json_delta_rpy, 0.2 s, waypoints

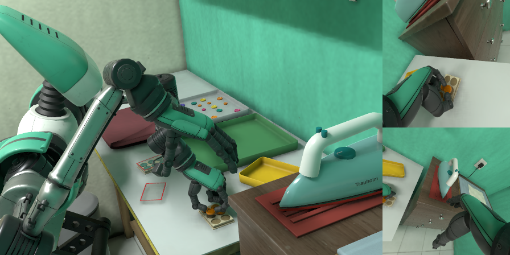R 451 -389 1081, 0 -1 -100, 100 0 0, 96, tips 15 -12 123, 21 106 124, 4 106 125, -13 107 122, -28 104 102. L 479 -156 818, -1 2 -100, -94 34 1, 8, tips 17 -30 107, 18 -62 108, 6 -44 67, -10 -42 60, -21 -40 55. Base. Camera 421 -1155 1505, 3 91 -41, 99 -9 -11

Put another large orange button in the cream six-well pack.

{"right": {"position": {"x": 0.3, "y": 0.6, "z": -0.2}, "rotation": {"roll": 0.4, "pitch": 0.2, "yaw": 0.0}}, "left": {"position": {"x": 0.7, "y": 0.8, "z": -11.4}, "grip": 0.05, "thumb": {"thumb_x": -0.3, "thumb_y": -1.2, "thumb_z": -1.1}, "index": {"index_x": -0.2, "index_y": 3.9, "index_z": -1.8}, "middle": {"middle_x": 0.0, "middle_y": 0.0, "middle_z": 0.1}, "ring": {"ring_x": -0.1, "ring_y": -0.1, "ring_z": -0.1}, "little": {"little_x": 0.5, "little_y": 0.1, "little_z": 0.1}}, "base": {"forward": 0.0, "left": -0.8, "turn_left": 0.0}}
